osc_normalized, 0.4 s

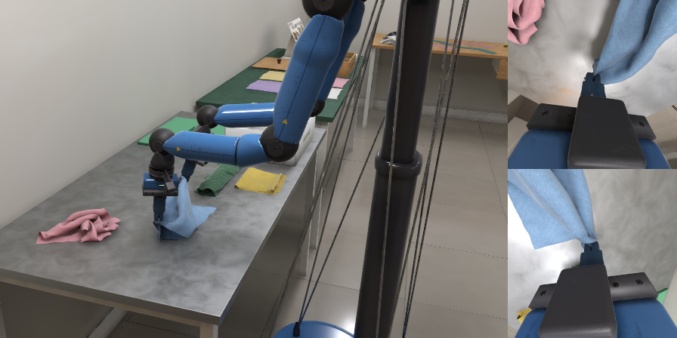R 539 -39 890, 32 12 -94, 95 -1 32, 2. L 506 222 887, 9 1 -100, -86 -50 -8, 2. Base. Camera -127 1472 1612, 26 -89 -38, -96 -29 4

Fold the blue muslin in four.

[0.055, 0.006, -0.031, 0.012, -0.038, 0.000, 1.00, -0.020, 0.016, -0.012, -0.010, 0.020, 0.087, 1.00, 0.000, 0.000, 0.000]
